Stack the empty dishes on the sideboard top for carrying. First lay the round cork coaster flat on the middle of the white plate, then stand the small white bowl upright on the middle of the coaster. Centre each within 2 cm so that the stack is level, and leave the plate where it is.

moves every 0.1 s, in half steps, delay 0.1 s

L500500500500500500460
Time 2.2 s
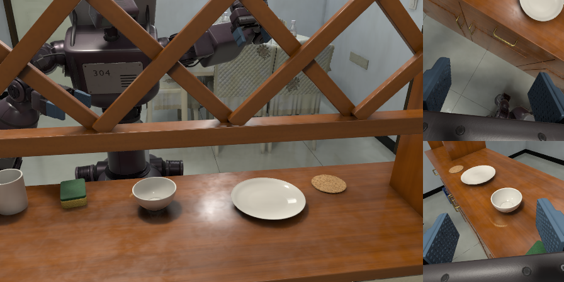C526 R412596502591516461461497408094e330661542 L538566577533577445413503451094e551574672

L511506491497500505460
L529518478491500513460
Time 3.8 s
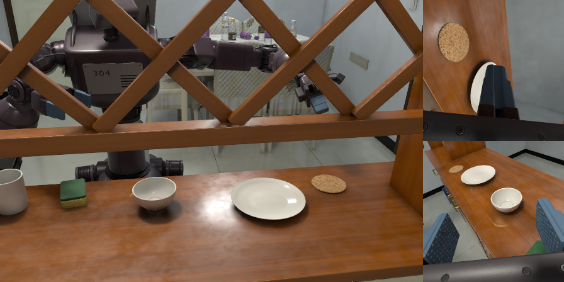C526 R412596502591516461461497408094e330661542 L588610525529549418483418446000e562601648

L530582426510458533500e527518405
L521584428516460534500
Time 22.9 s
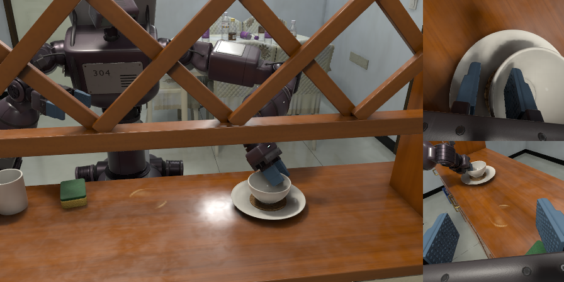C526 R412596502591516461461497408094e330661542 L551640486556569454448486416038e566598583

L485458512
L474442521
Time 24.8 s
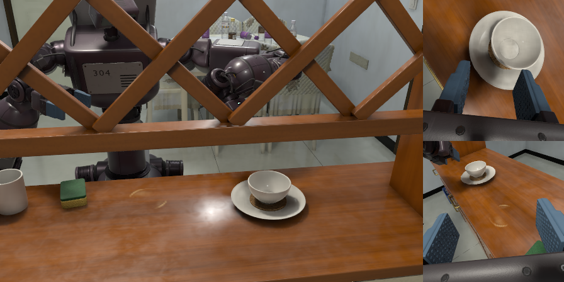C526 R412596502591516461461497408094e330661542 L531615502556569454447487416054e567586584

done
